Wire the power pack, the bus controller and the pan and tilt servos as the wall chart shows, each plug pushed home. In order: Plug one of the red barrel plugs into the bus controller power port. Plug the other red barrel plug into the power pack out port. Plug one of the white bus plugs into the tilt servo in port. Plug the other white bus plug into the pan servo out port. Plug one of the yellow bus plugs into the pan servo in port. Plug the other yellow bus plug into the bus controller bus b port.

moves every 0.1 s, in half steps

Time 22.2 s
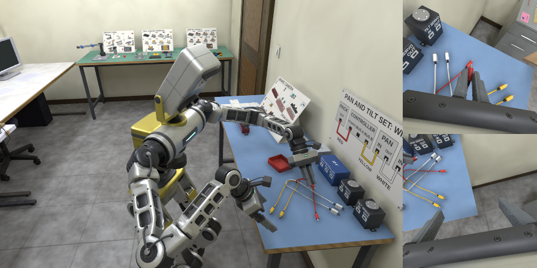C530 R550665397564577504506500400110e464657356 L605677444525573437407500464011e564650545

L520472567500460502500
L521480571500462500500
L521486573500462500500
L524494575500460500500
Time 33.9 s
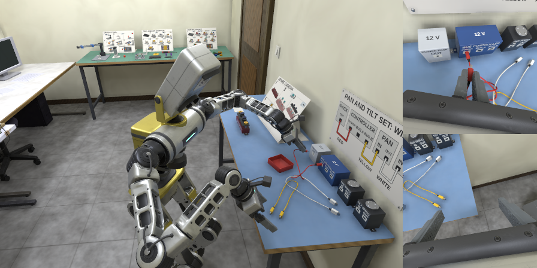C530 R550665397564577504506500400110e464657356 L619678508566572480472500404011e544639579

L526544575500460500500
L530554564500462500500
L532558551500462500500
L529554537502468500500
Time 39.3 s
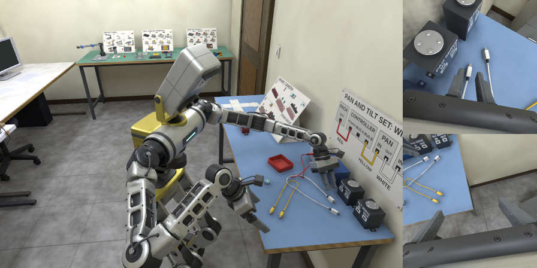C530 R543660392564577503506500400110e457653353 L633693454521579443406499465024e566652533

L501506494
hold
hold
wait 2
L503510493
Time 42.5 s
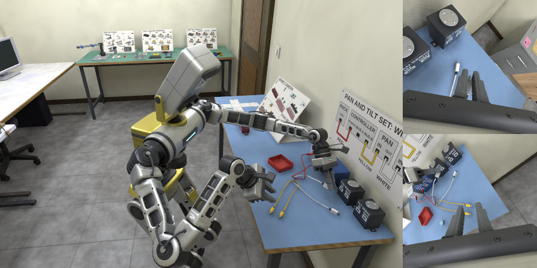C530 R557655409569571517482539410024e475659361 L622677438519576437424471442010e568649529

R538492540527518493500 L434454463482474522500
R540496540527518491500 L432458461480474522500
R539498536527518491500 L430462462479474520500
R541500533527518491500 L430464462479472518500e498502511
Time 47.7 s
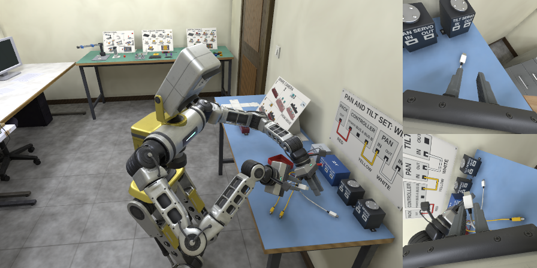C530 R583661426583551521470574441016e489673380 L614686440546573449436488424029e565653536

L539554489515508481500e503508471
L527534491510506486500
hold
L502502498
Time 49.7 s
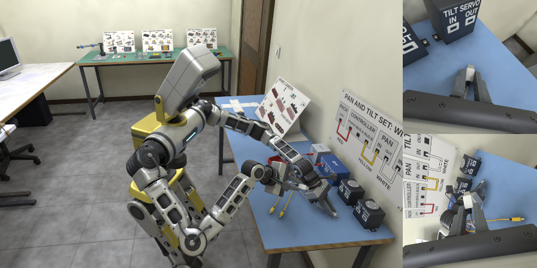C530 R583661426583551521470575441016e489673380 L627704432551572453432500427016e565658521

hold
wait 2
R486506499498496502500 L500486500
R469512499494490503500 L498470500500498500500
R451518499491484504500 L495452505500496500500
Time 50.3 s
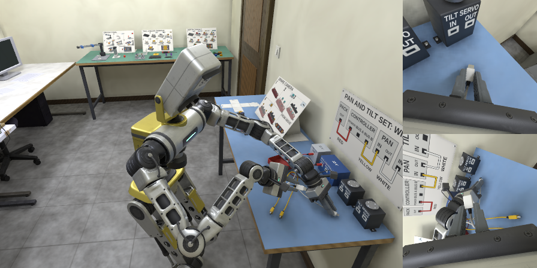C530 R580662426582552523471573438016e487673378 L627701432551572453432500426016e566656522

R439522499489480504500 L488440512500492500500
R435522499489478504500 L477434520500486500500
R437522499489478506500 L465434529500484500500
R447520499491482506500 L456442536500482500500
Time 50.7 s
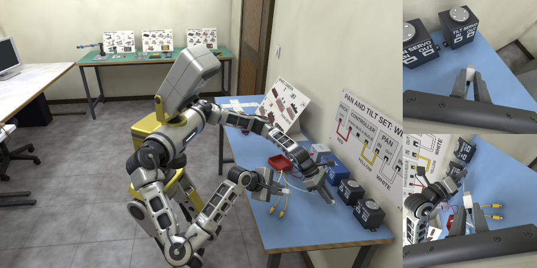C530 R569666426577556529478568430016e477674371 L623689435555572456438500422016e567652527

R461516499492486503500 L449448542500482502500
R480508500 L445454542500482502500
R494502499498498500500 L445458542500482500500e500482533
L452468537502484500500
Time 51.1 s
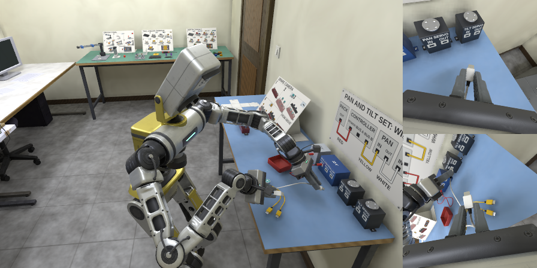C530 R562669426574559533483564425016e473673369 L610677445560571465450500414016e567649535

R500500500 L463478529502488502500
L480490516
hold
L500500500500500500500
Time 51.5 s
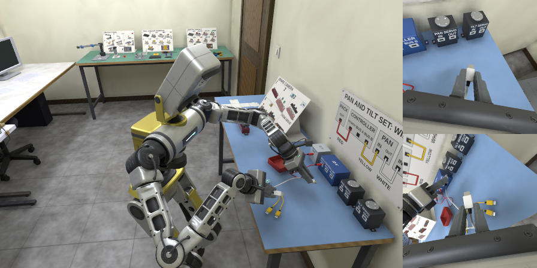C530 R562669426574559533482564425016e473673369 L605674449562572468454500411016e567648537

hold
B501500500
B509500503
L500502500 B524500508
B540501514
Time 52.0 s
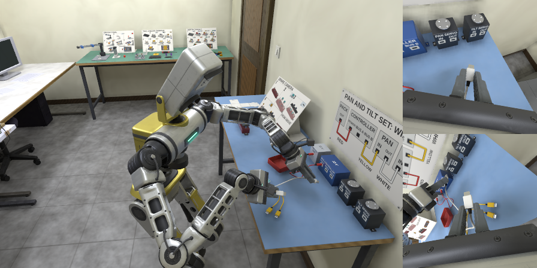C530 R565668425574559533483564425016e478673367 L609674448562572469455500411016e570648536

B550501517
B551501518
B546500516
B534500512
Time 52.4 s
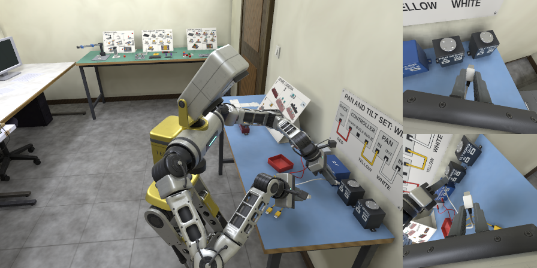C530 R585669422572559537487564424016e502673359 L627675447563572472459500409016e586648533

B517500506
hold
hold
hold
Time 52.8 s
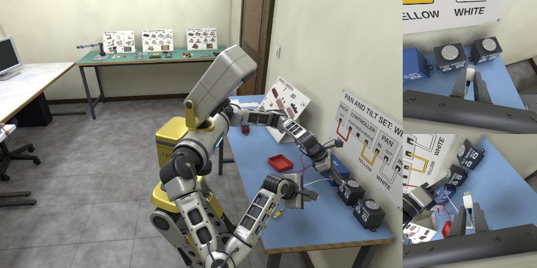C530 R592668421571559538488564424016e507673358 L633674447564572473461500408016e589648532

hold
hold
hold
L498510500500492500500
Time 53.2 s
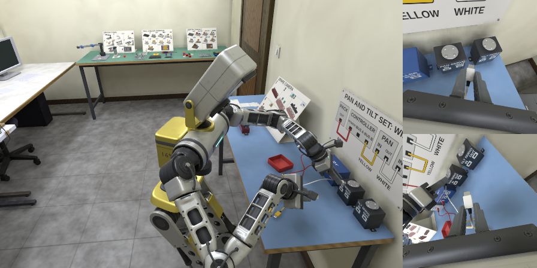C530 R592669421571559538488564424016e507673358 L634674447564572473461500408016e589648532

L496522501500484500500
L496532499500478500500
L496538499500472500500
L496544501500468500500
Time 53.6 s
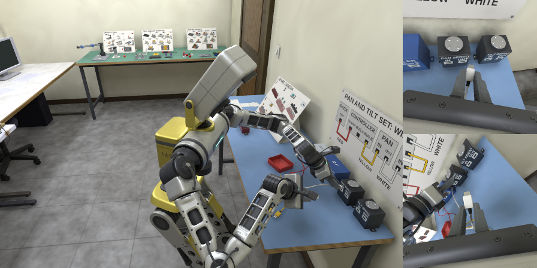C530 R592669421571559538488564424016e507673358 L633682447568572485478500402016e589651527

L498546502500466500500
L502544502500466498500
L507542503500468500500e502508463
L509534503502474500500e503498471
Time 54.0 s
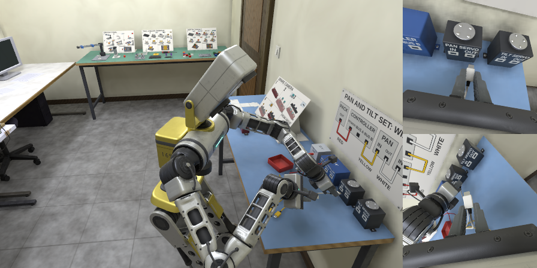C530 R592669421571559538488564424016e507673358 L633690447569572500500500400016e589656519

L511522502500482500500e502496479
L504512501500490500500e502496489
L502504502e502498498
hold
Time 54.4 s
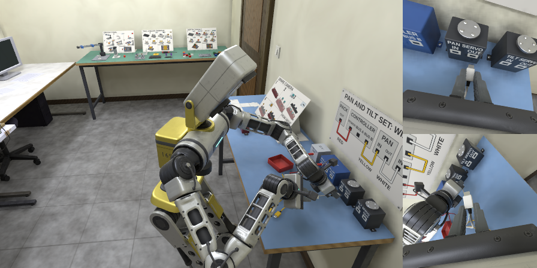C530 R592669421571559538488564424016e507673358 L635693447569572506509500400016e589655516

hold
L508504501
L518506501e502492500
L525508502e504486499
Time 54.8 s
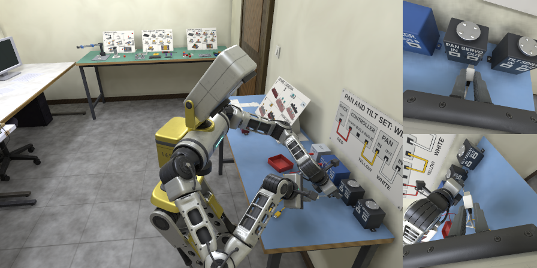C530 R592668421571559538488564424016e507673358 L637694448570572506509500400016e589655516

L525504502e506482499
L521504502
L519500503
L514500501
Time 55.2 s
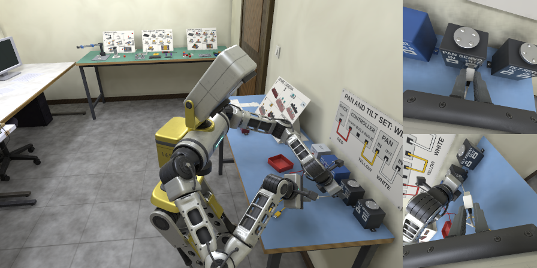C530 R592669421571559538488564424016e507673358 L641695448569572506508500400016e590652516

L516500501
L519500503
L523500502
L523500502
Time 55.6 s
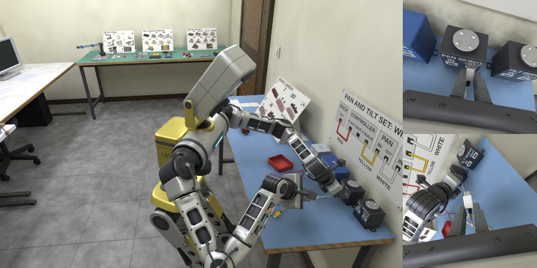C530 R591668421571559538488564424016e507673358 L643695448569573506508500400016e590652515

L523500502
hold
hold
hold
L510500500500500498500
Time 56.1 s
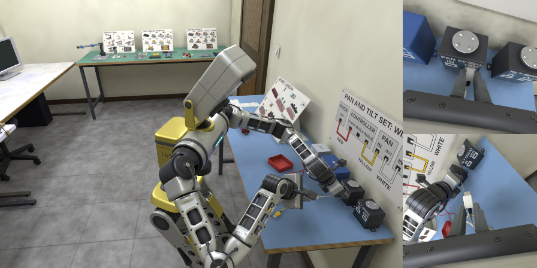C530 R591668421571559538488564424016e507673358 L643695448568573506508501400016e590652515

L502500500500500500510
L500500500500500500508
hold
hold
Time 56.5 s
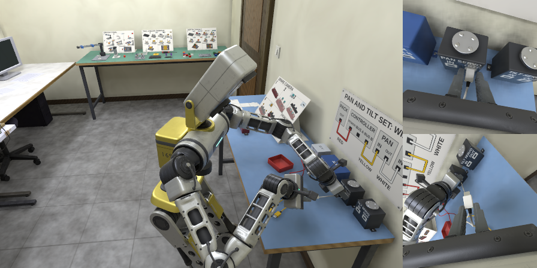C530 R592669421571559538488564424016e507673358 L643695448568573506508501400024e590652515

R502500502498500500500 L498498500
R519508505492496501500 L492492499
R540518509484494503500 L484482499
R561528511474490505500 L478472500500504500500
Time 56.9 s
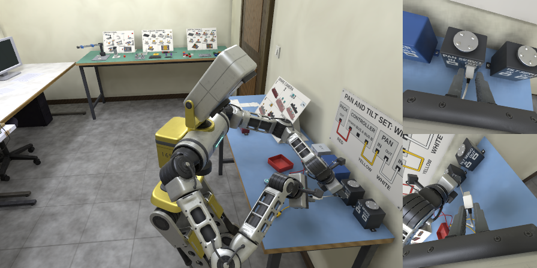C530 R598671422569563535489557419016e511672360 L641692448568573506508501400024e590651516

R575534513466488504500 L472464503500508500504
R582538514464488502500 L474458513500516500500
R580542514464488502500 L480458522500526502500
R577548513464488502500 L488460535500532502500
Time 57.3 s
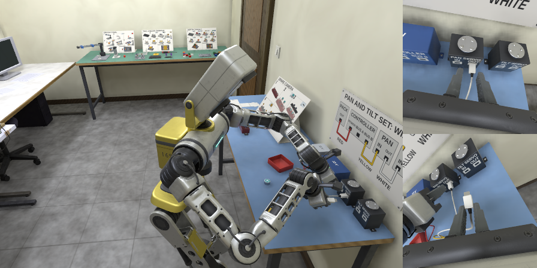C530 R614680425564573524497534406016e526667368 L636683451568573496493501400028e591648523

R577552511464488500500 L493466542498534502500
R574556507463486498500 L498472547498534502500
R568558506463488498500 L500474547500532502500
R555552502469490497500 L499480541500526502500
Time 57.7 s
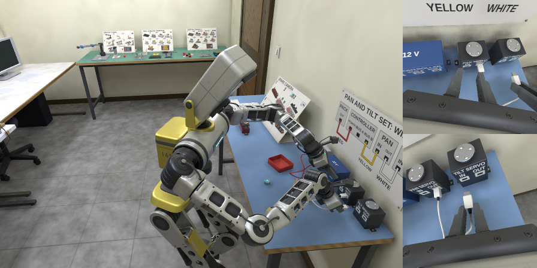C530 R630692427563577510505508400016e536662379 L635677461564574480470500405028e587643541

R541540501477492498500 L499486531500520500500
R522522500487496498500 L501494516500512500500
L501498506
hold
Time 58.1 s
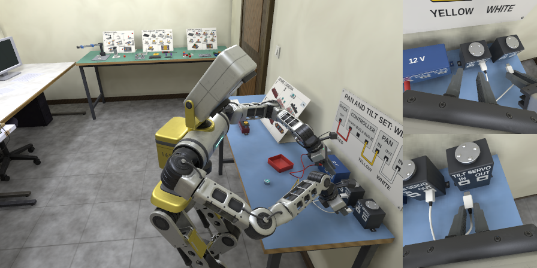C530 R634696427563577505508500400016e539661384 L635676464562574475463500407028e584642548

hold
R508504501
R517508503
R523508506
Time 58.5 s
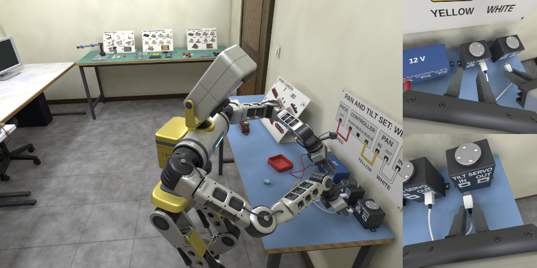C530 R636697428563577505508500400016e540660386 L635676464562574475463500407028e584642548

R525506504
R521502502
R519500503
R516498501
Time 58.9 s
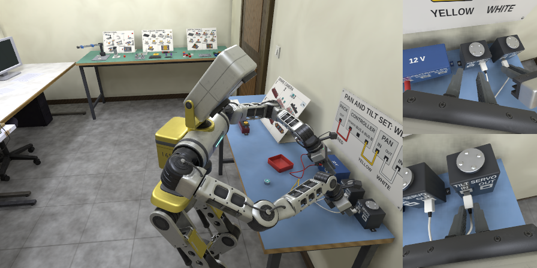C530 R640697428563578505508500400016e542659390 L635676464563574475463500407028e584642548

R518498501
R523500502
R529500501
R533500502
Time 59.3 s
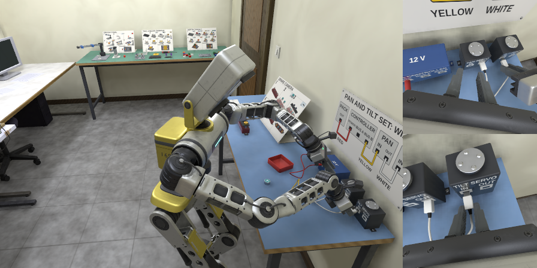C530 R640698428561579505508500400017e543657392 L635676464563574475463500407028e584642548

R533498502
hold
hold
R521496502
R514496501
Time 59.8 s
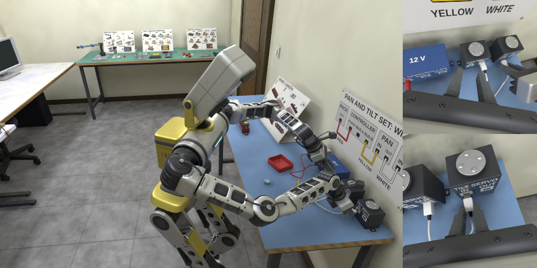C530 R641698428561579505508500400016e544657393 L635676464563574475463500407028e584642548

R508496501
R504496501
R502494502
hold
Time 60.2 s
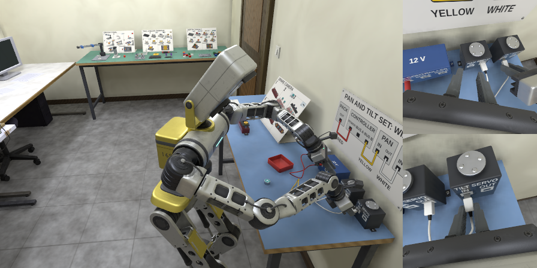C530 R641697429563578505508500400016e543658392 L635676464562574475463500407028e584642548

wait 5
R500496500
hold
hold
R502496500
hold
R504496499
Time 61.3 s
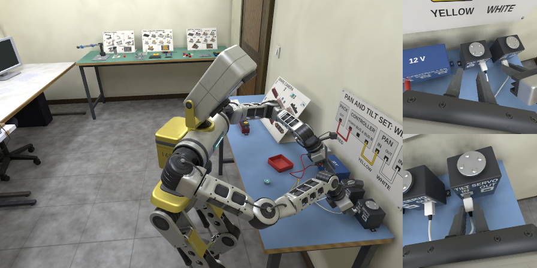C530 R641697428563578505508500400016e543658392 L635676464562574475463500407028e584642548

hold
R504496499
R504496501
hold
R504496501
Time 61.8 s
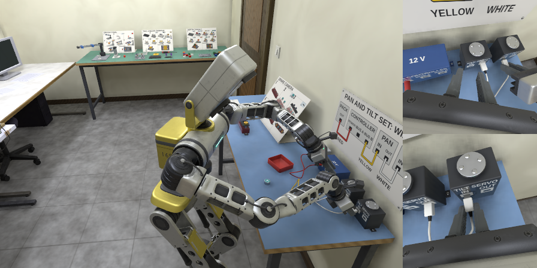C530 R641697428562578505508500400016e543657392 L635676464562574475463500407028e584642548

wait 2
R504496501
R504498501
R505496503
R505494503
R504494501
R506494501
hold
R506496499
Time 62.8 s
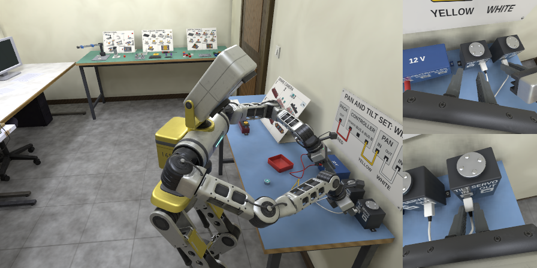C530 R642697428562578505508500400016e543657392 L635676464562574475463500407028e584642548

R504494501
hold
R506494501
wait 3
R506498499
R506498501
hold
R507500503
hold
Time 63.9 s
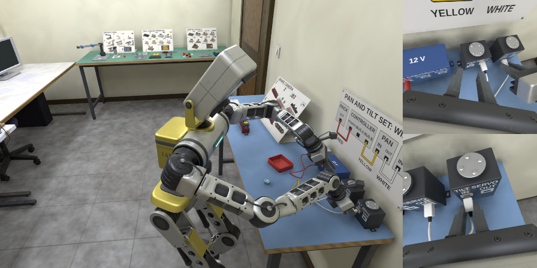C530 R642697428563578505508500400016e543657393 L635676464563574475463500407028e584642548

R504498501
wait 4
R506498501500500498500
hold
R508498501
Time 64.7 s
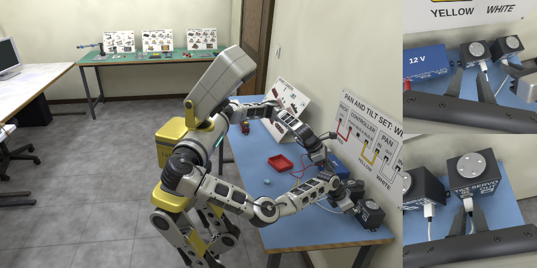C530 R642697428562578505508500400016e543657393 L635676464563574475463500407028e584642548

hold
R510498500500500498500
R511498502
R511498502
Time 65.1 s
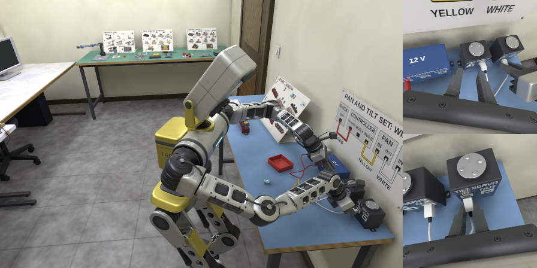C530 R642697428562579504508499400016e544657393 L635676464563574475463500407028e584642548

R513498502
R513498502500500498500
R514500501
R514500501
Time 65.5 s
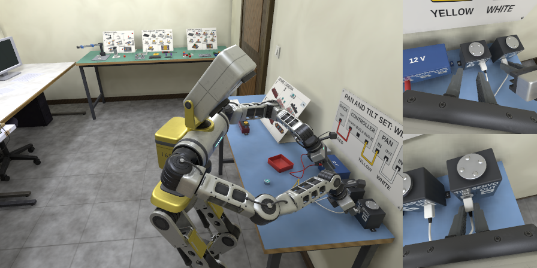C530 R642697428561579504508499400016e544656394 L635676464563574475463500407028e584642548

R514500501500498498500
hold
hold
R509500503502500500500
